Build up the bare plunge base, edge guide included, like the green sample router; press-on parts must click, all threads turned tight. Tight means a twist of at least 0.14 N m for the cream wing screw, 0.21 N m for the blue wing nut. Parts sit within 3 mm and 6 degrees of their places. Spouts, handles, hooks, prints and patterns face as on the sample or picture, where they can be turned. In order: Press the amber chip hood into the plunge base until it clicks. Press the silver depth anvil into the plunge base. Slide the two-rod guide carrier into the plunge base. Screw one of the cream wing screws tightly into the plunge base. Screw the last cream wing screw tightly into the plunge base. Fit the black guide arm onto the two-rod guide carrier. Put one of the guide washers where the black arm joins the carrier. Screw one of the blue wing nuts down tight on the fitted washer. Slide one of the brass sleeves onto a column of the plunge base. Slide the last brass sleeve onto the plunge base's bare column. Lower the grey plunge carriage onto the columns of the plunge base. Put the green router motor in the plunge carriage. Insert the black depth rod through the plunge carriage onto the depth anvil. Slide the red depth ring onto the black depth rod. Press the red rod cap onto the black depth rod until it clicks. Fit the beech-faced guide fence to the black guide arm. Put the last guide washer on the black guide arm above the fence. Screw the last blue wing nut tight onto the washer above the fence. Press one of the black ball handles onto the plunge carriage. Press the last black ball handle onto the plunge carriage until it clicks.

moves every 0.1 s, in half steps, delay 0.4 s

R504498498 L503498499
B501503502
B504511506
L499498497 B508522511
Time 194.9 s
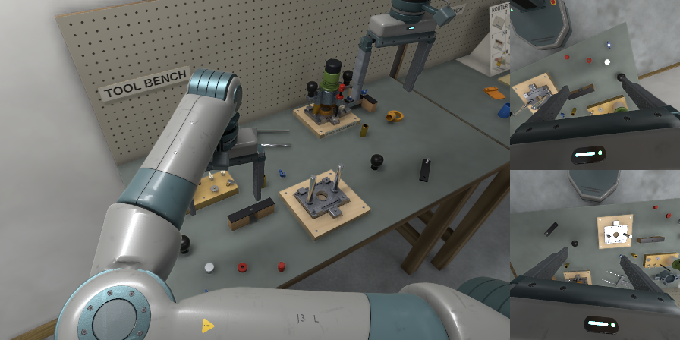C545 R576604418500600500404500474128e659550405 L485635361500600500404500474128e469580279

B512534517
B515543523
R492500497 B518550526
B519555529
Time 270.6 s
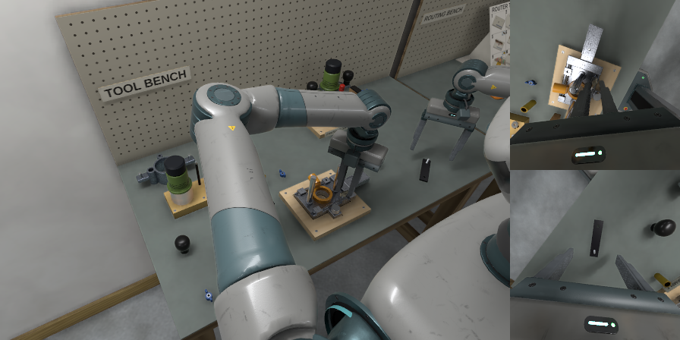C545 R642674442500600500410500544104e704595385 L563669399500600500592500461022e485585370

L499498496499350499500
L500498497499350499500e511484500
L500498497499350499500
L500498497500350500500e513476499
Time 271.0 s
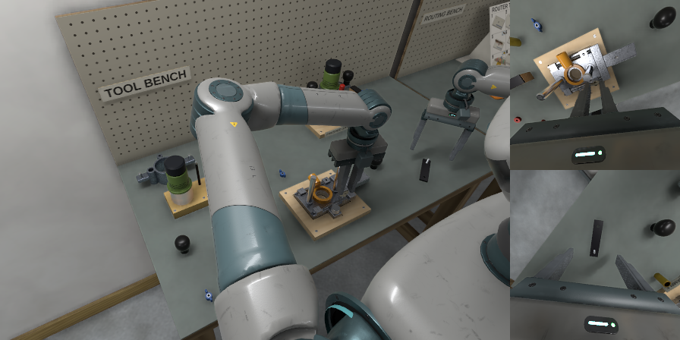C545 R642674442500600500410500544104e704595385 L563669399500600501594500534022e485583369

L497498497500350500500
L499498499500350500500
L497498497500350500500e513478499
L500498497500350500500
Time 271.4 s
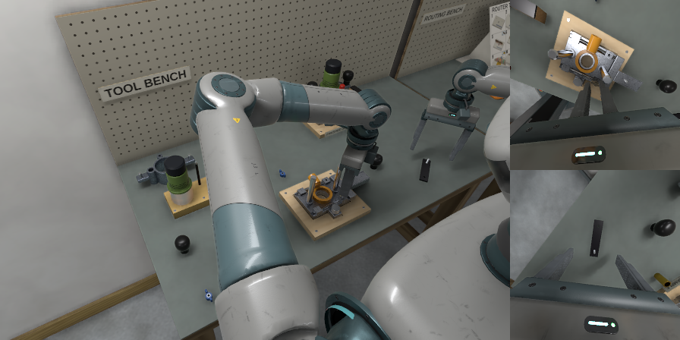C545 R642674442500600500410500544104e704595385 L564669399500600500527500596022e487579369

L500498497501350499500
L500498497501350499500e514476498
L499498496500350497500
L497498497499350499500e519470496
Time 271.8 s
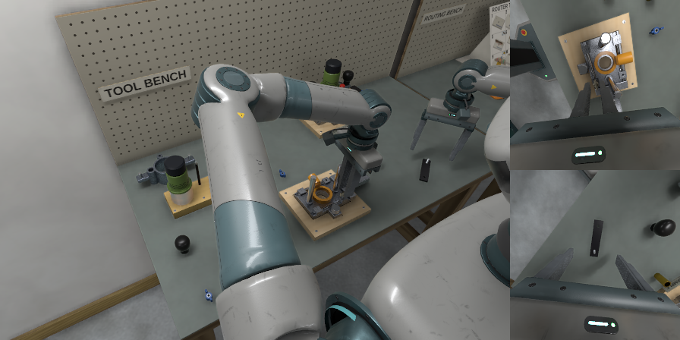C545 R642674442500600500410500544104e704595385 L563669399500600500455500589022e488576369

L499498496499350499500
L499498499500350500500
L500498497500350500500e524464494
L499498499501350499500
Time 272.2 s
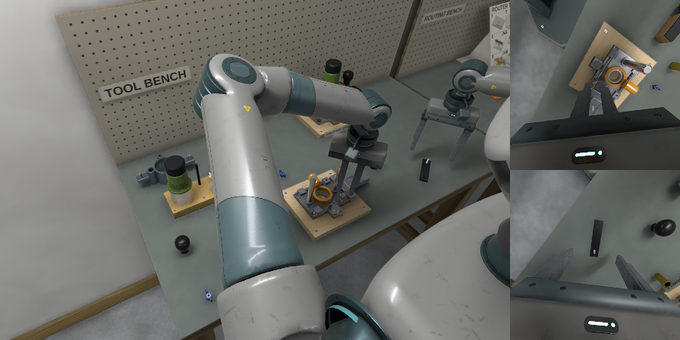C545 R642674442500600500410500544104e703595385 L563669399500600501401500516022e490571368

L499496499501350499500
L500496497501350499500e530460491
L500500497499356499500
L499506499499386499500
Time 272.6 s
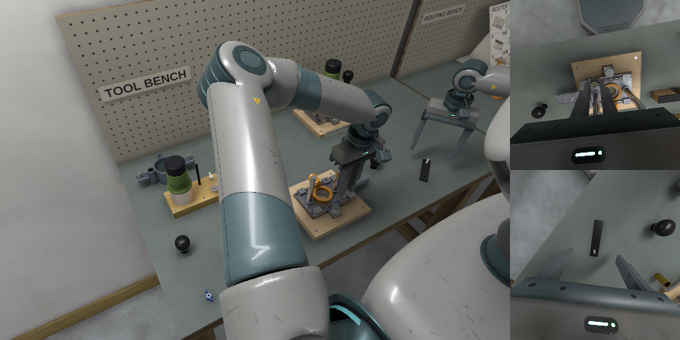C545 R642674442500600500410500544104e703595385 L563669399500600500417500445022e492566368

L496512501500424500500
L496510501500460500500
L497506500
hold
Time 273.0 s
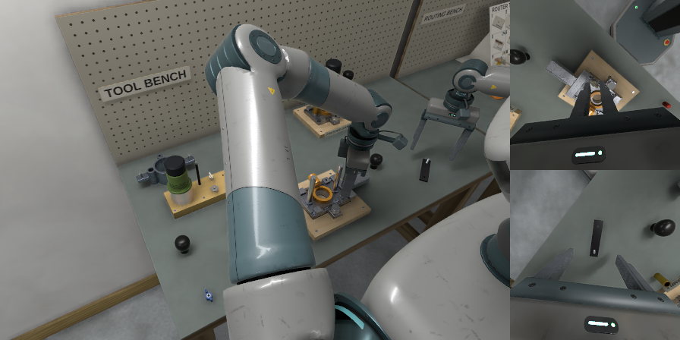C545 R642674442500600500410500544104e703595385 L564669399500600500491500400022e498559366

hold
hold
L499498499501510499478e504502502
L499498499501526499500
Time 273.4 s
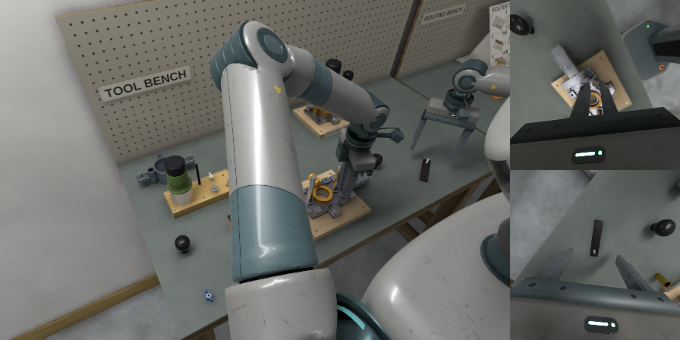C545 R642674442500600500410500544104e703595385 L563671400500600500509500400022e499558366

L499498499500564500500
L497498497501602501500
L499498496500630500500e474542510
L499498496501642501500
L499498496501646501500
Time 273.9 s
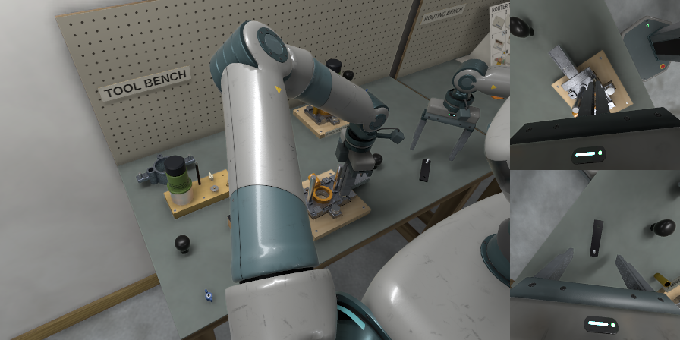C545 R642674442500600500410500544104e703595385 L563671400500600500501500400004e498559366

L497498494501648501500e481542509
L497498494501648501500
L496498496501648501500
L495498494501648501500e490534507
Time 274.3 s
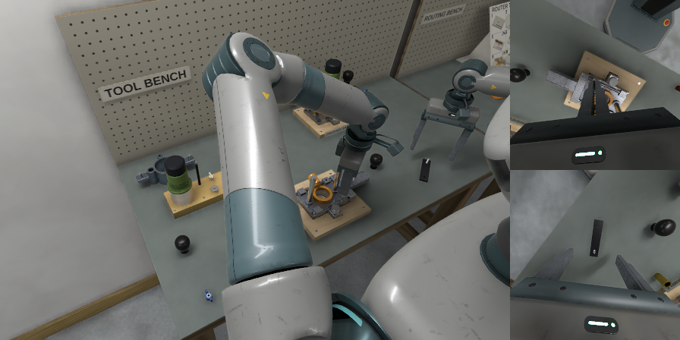C545 R642674443500600500410500544104e704595385 L563671400501600501436501423004e493565367

L495498494501648501500e491530505
L493498493503648503500e490528504
L492498494503648503500e493526504
L492498494503648503500e493528504
